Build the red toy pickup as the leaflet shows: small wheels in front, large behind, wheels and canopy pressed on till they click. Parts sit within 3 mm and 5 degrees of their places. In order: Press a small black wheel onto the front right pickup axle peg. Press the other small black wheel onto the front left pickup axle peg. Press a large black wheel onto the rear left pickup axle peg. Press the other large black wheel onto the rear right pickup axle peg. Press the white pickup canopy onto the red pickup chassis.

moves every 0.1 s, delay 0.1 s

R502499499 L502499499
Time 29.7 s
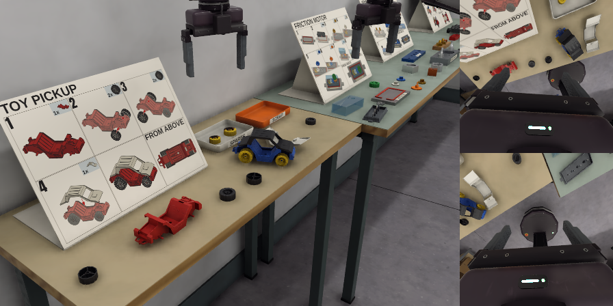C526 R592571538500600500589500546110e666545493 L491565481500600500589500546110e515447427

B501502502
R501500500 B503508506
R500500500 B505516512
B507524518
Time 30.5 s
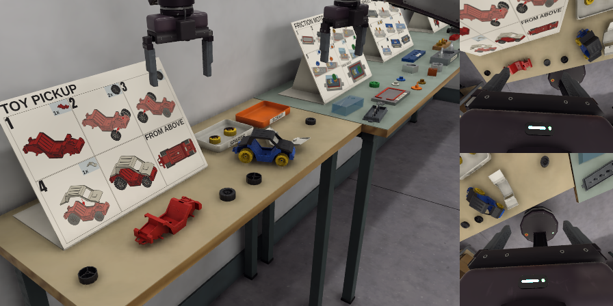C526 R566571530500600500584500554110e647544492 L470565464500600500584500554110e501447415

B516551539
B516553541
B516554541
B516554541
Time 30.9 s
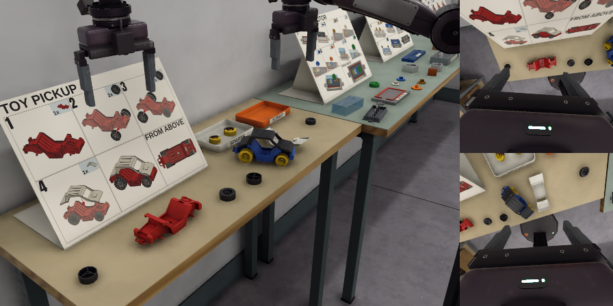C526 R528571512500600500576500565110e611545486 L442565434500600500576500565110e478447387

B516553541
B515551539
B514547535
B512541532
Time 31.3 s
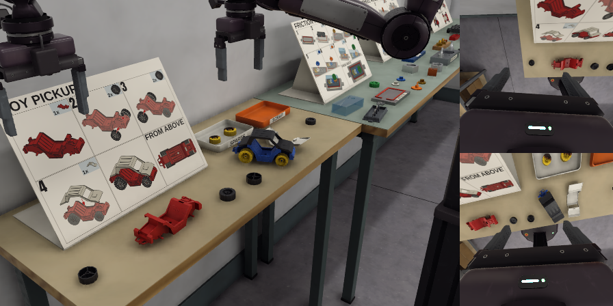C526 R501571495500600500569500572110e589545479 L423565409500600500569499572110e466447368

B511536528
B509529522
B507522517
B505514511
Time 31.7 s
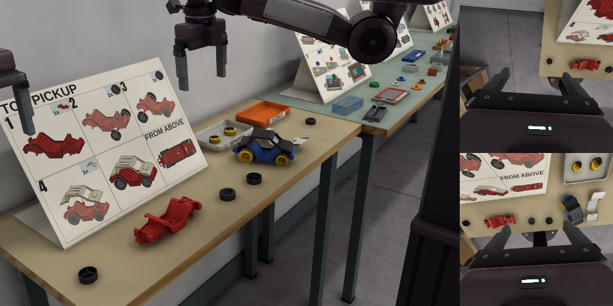C526 R482571481500600500563499578110e569545471 L411565388500600500563499578110e456447350

B503506505
hold
hold
hold
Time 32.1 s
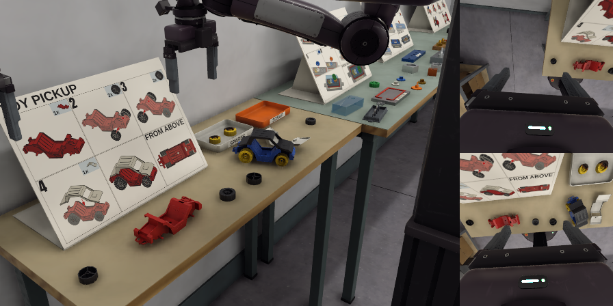C526 R479571479500600500562500579110e565545469 L410564385500600500562500578110e454447346

hold
hold
R504502505503500508460 L516504501505504500460
R510504512505500518460 L533507504510509500460
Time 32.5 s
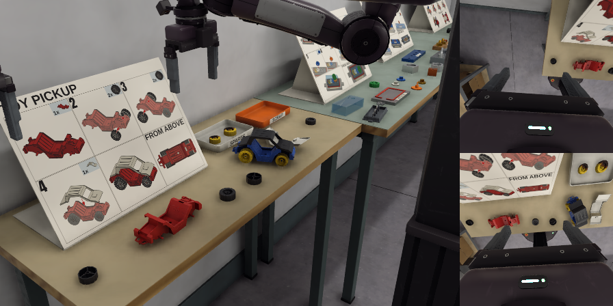C526 R478571479499600501562500579110e565545469 L410565385500600501563499578110e454447346

R517505515507500525460 L547508505513512500460
R519504517508500529500 L554509506515514499500e523515462
R518504518509500531460 L557512508515515499500e519505476
R517504519508500532471 L555514510514516500460e513495488
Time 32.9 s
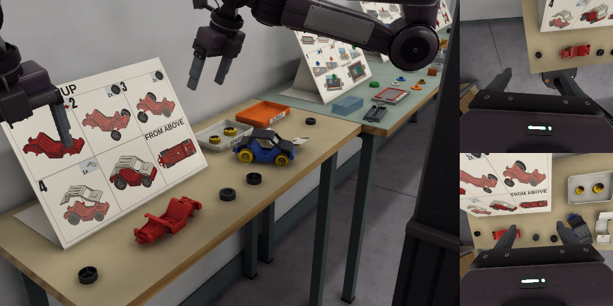C526 R485573486461591512559515579076e589548469 L430570388503598521576484563094e463453329

R518505521504499532500e571482485 L554516514513516501467e507498495
R521505521498497529500e559478486 L550516518511515502500e502505496
R522505515490494521500e540481510 L543515521508513503500e498515496
R522506510482491512500e521488528 L536514523505510504500
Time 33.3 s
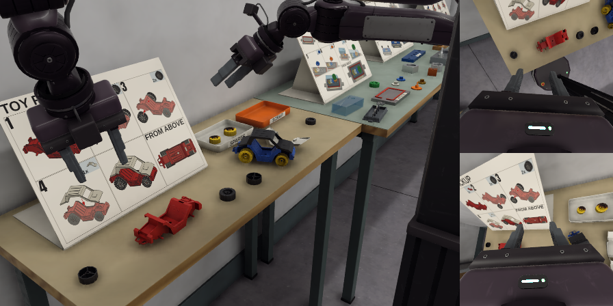C526 R495576494424564509543540581054e623539467 L455578395508592538590477537054e466454325

R521506509478489506500e507493533 L532514527503509505500
R521506509475488503500 L530515533501510506500
R521506508474487502500 L529516536498509507500
R522505508473487502500 L528516539497508508500e518590496
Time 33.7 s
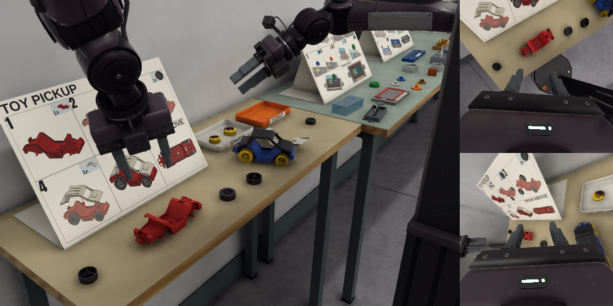C526 R502578497421557478528566570054e625537478 L466584407507592539595483525054e467469322

R523504509472487503500 L528516542496509508500e515588514
R523503510471486504500e483489548 L528517545495510507500e512584531
R522502511471486505500e480481556 L528518544494509506500
R521501512475488505500e477481550 L525515540495508505500
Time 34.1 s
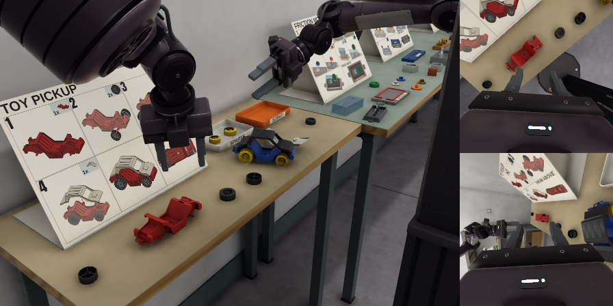C526 R512580500427536442513591540054e620534495 L478591425501595532599495512054e474507326

R518500510479491504500e472484541 L521512533495507504500
R516500506482492504500e464485536 L519511527495506503500
R512499502486493503500e464486529 L517510523496505502500e501522538
R507498503491496502500e471487523 L515509520497505502500e499517534
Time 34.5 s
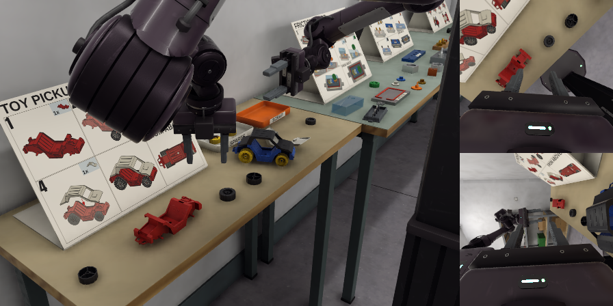C526 R520581505434510425503599511054e609526514 L487597440499597525600501502054e477527344

R505499500493496502500e472487519 L514508519497505502500
R506499500494497502500e470486518 L514508520496505501500
R505499502496498500500e477488513 L518512527495506501500
R503499501 L524516536493508501500
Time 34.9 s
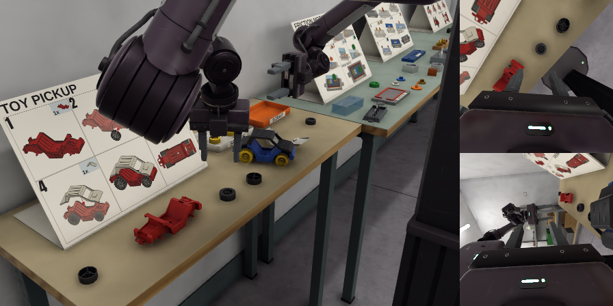C526 R522580506438500422500600501054e597520523 L493601450498598520600503493054e478534359

R502500499 L529518541492510501500
L529518543491511501500
L528520542491511500500e522501565
L527522539492510499500
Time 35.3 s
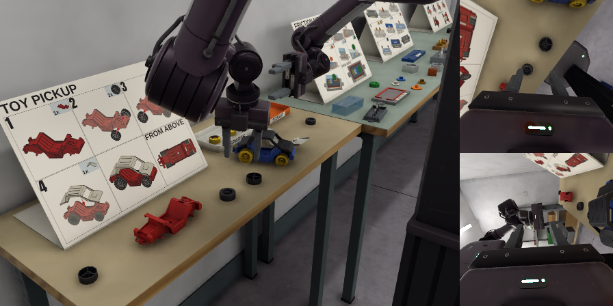C526 R523581507438500421501600500054e594519524 L505610469499600507597503478054e485540386

L521526527494507499500
R500498496 L510528513498504500500
L502521502
L499508498
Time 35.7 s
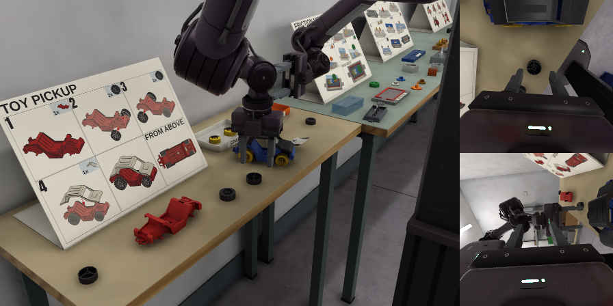C526 R523581507438500421500600500054e594519524 L513621479500600499595500468054e492538405

hold
L500500499
hold
hold
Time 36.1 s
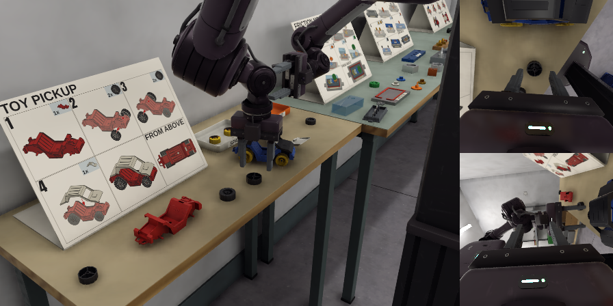C526 R523581507438500421501600500054e594519524 L513622479500600500595500469054e492537405

hold
hold
L500499497
hold
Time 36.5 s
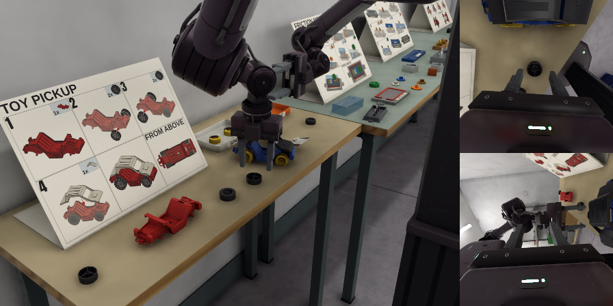C526 R523581507438500421501600500054e594519524 L513622479500600500595500469054e492537405

L500499498
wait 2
L498507498
L495514498
L496516498
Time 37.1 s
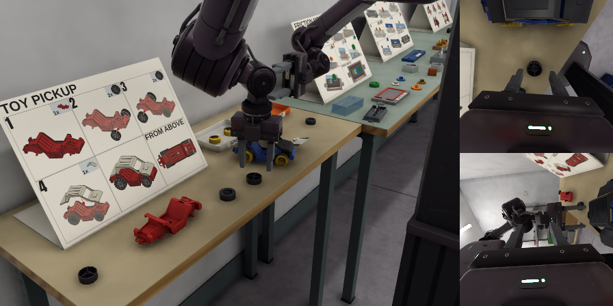C526 R523581507438500421501600500054e594519524 L512625479500600500595500469054e491537405

L499514498500500500466
L500508498
hold
hold
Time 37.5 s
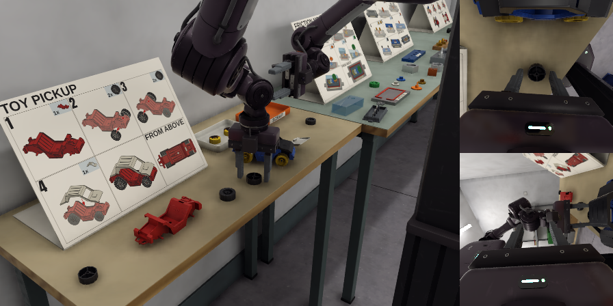C526 R523581507438500421501600500054e594519524 L511630478500600500595500469048e492537406

hold
hold
hold
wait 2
R496499492 L501482499
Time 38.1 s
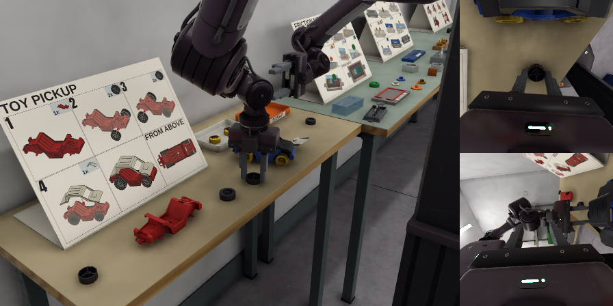C526 R523581507438500421501600500054e594519524 L511629478500600500595500469036e491537406

R491499486500500501500e507507493 L500465498501500499500
R487499480e513508491 L495456495507502494500
R484499477e513507491 L490454491513504490500
R481499474e510509489 L485464486519505486500
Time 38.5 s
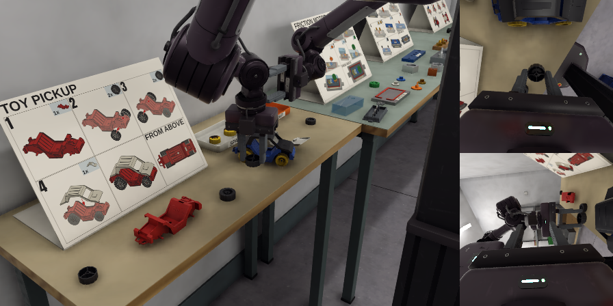C526 R519581501439499421500600500054e598521522 L510615478506600507594497467036e489539400

R479500472e504512487 L483477484523506483500
R479501472e499513486 L481482484525506483500
R479500472 L481481485526506484500
R480500473 L482480485527506484500
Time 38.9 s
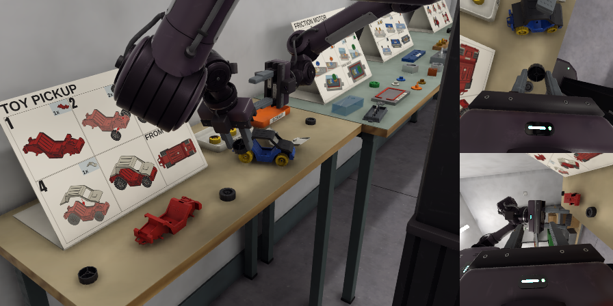C526 R509581490439500421500600500054e601526516 L502604471530588537589488456036e479537373

R480501474 L482479485528505485500
R480501473 L481479484528504485500
R480500472 L480479483528504486500
R480501473 L479478483528503486500
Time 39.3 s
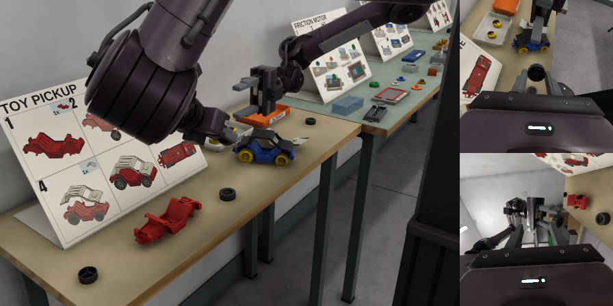C526 R500582478439500421500600500054e598532510 L494595465551558564583489445036e477532353

R480501474 L479478482528502486500
R483500477 L480478483528502486500
R486499481 L483478486527501487500
R490499486 L493483497520500491500
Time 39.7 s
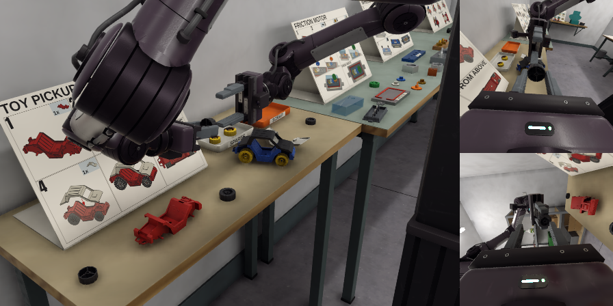C526 R490582466439500421500600500054e594537504 L484585457561511578579497438036e476530351

R494500490 L503490507511500495500
L506495508505500498500
hold
L502500500500500500500
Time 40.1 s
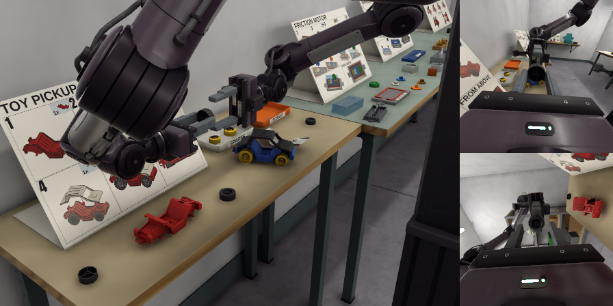C526 R489582464438500421500600500054e593538503 L485583460561500579579500439036e476531354

R501499499
L501499499
hold
hold
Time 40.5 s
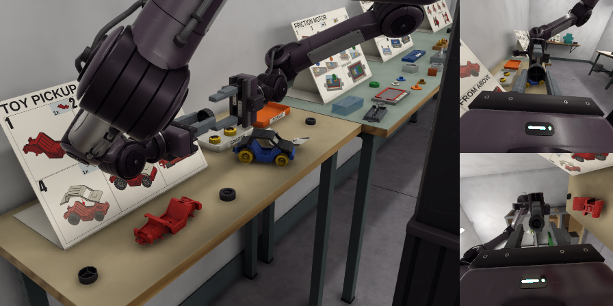C526 R489582464438500421500600500054e593538503 L485583459562500579579500438036e476531354

R502498499
hold
hold
hold
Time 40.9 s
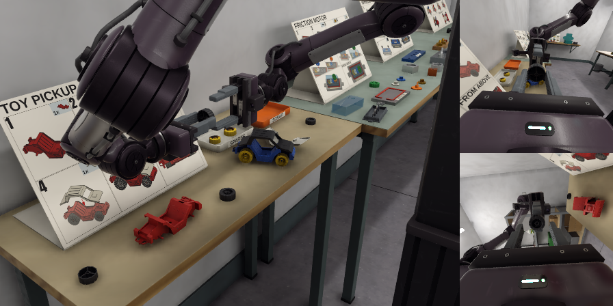C526 R489582464438500421500600500054e593538503 L485583459562500579579500438036e476531354

R497500495
R494500491
R493500489500501500500
R494500491500501500466
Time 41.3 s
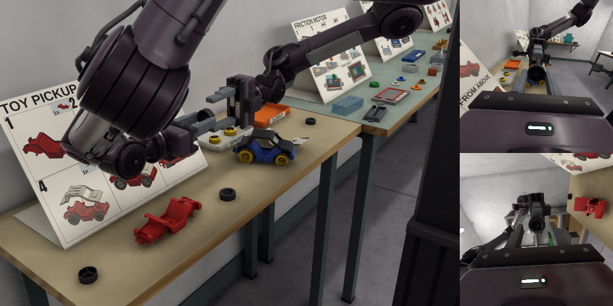C526 R487582461438500421500600500054e592538502 L485583459562500579579500438036e476531354

R497499494
hold
hold
hold
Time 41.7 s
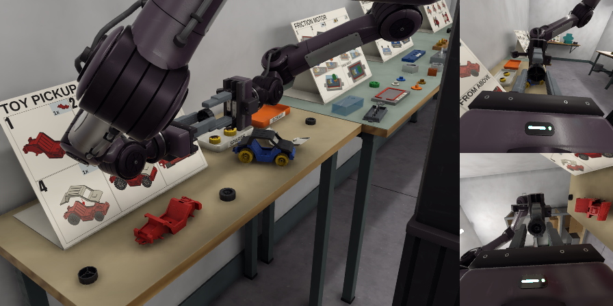C526 R485582459438500422500600500037e591539500 L485583459562500579579500438036e476531354

hold
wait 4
L502500501
hold
hold
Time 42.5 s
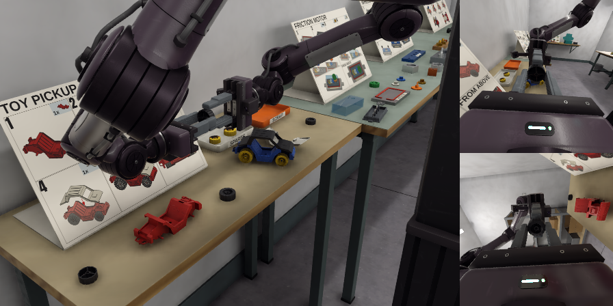C526 R485582460438500422500600500036e591539500 L485583460562500579579500438036e476531354

R501499499
hold
L502500500500500500518
hold
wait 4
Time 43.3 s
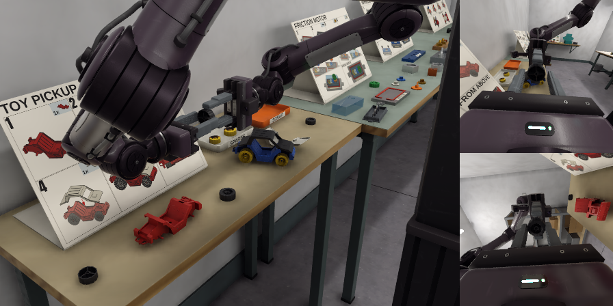C526 R485582459438500422500600500036e591539500 L486583460562500579579500438053e476531355

R503500502501500500500 L499499497
R511502512503500498500 L491500487499500501500
R519506521506500496500 L482502476497500502500
R519514517514500490500 L476509468489500507500
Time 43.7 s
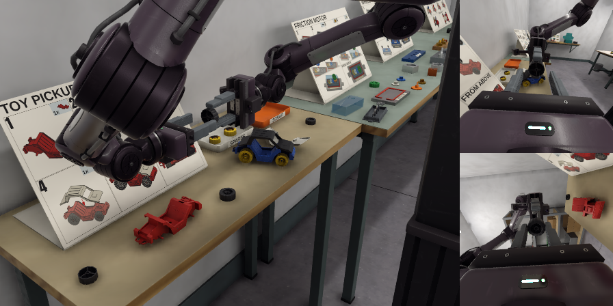C526 R488583463438504422502600503036e593539501 L483583456562502579579500438054e475530353

R515520509522500485500 L474517464480500512500
R514523506526500483500 L473520463476499515500
R514524506526499482500 L474521464475499516500
R514524507526499482500 L473521465475499516500
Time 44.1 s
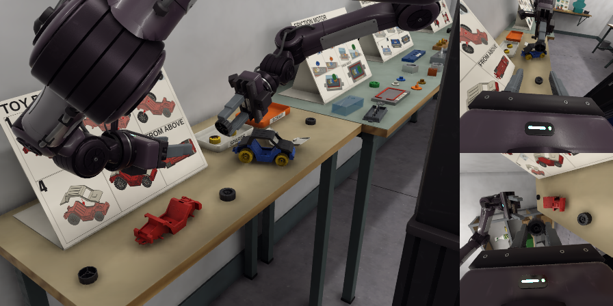C526 R495592468443542429524591535036e602535505 L471591441557536574580496440054e471522343

R514523509526499482500 L473521464475498515500
R515523509526499481500 L472520464476498516500
R516522509526499481500 L472519463476498516500
R516521509526499481500 L472519462475498516500
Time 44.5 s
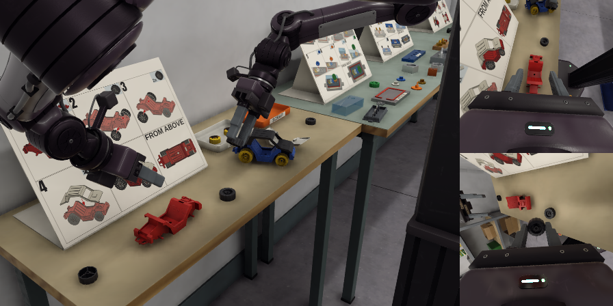C526 R502604472465582456547556568036e600533509 L456601423540576552583494445054e468511335

R517520509526498481500 L472518462475498517500
R517520510525498481500e463505497 L473517462476497517500
R516523511524499482500 L472517462476497517500
R512534509519499486500 L472521462477497517500
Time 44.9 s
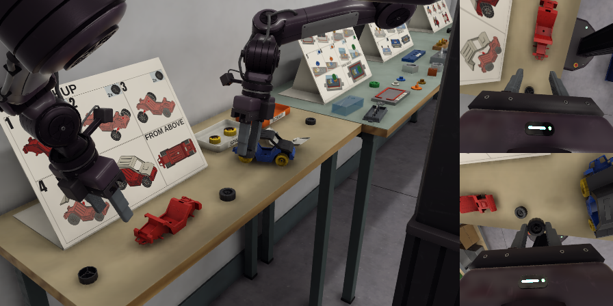C526 R507612475488598486555519582036e590534509 L445608408519595525586496450054e466508334

R508542505511499491500 L475525466479498516500
R505536502505500496500 L486527478486498510500
R502523501 L496525492494499504500
R501511500 L501515499
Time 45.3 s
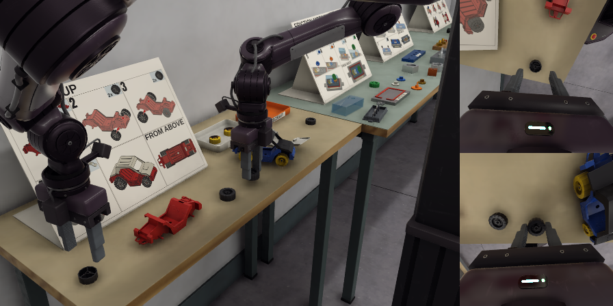C526 R510627477500600501555499583036e580537504 L436620396501600501588499453054e465511338

R501503500 L502504500
hold
hold
hold
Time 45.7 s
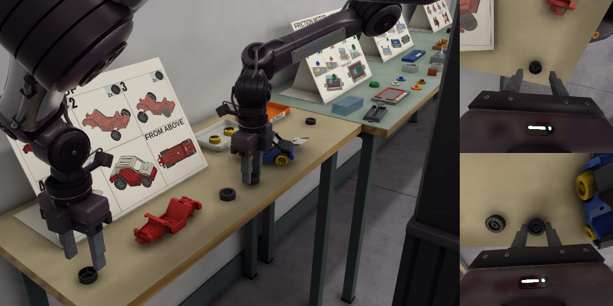C526 R510629477499600501555500583036e580537504 L436622396501600500588499453054e466513340

hold
L501499501
L501499502
hold
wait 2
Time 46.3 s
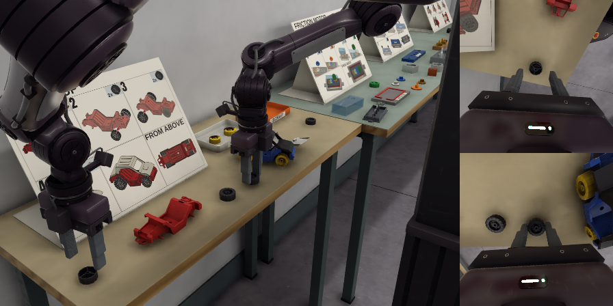C526 R510629477499600501555500583036e580537504 L436622396501600500588499453054e466513340

L501507500500500501500
L501515500
L501517499
R501500500500500500518 L500513500500500500461
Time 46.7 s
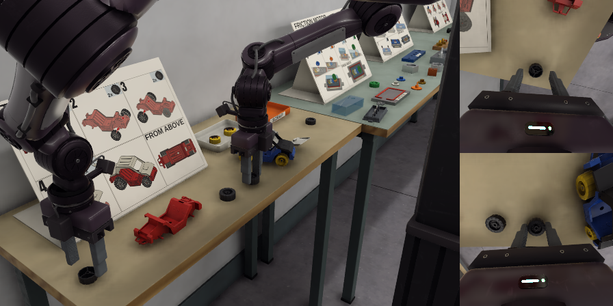C526 R510629477499600501555500583036e580537504 L436627396500600500588500453054e466515341

L500507500
hold
hold
hold
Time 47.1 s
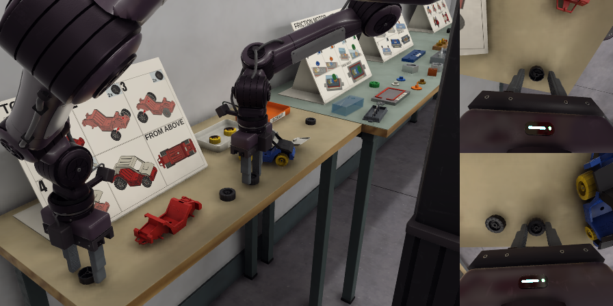C526 R510629477500600501555500583038e580537504 L435630396500600500588500453041e467517343

hold
hold
hold
R501483500 L502483500
R501466499498500502500e504497506 L503465502501500500500
